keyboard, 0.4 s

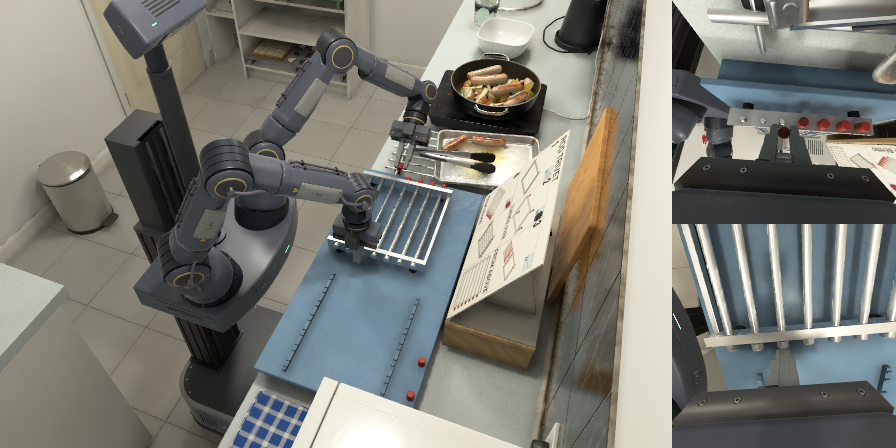R 7 1066 892, 0 100 0, 93 0 -37, 0. L 142 1048 1219, -31 55 -77, 93 -1 -38, 15. Base. Camera 1164, -3 73 69, 100 5 0

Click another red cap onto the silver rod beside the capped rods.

R> d3 r1 w7 L> a2 f17 s5 x15
